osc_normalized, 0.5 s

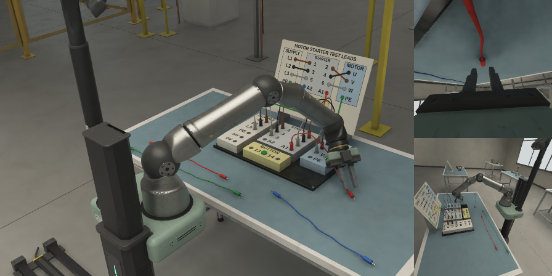R 575 -331 880, -37 -59 -72, 85 -53 0, 26. Base. Camera -709 -1002 1888, 60 63 -49, 70 -71 -7

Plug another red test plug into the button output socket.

[-0.009, -0.018, -0.126, -0.019, 0.001, -0.011, 0.53, 0.000, 0.000, 0.000]
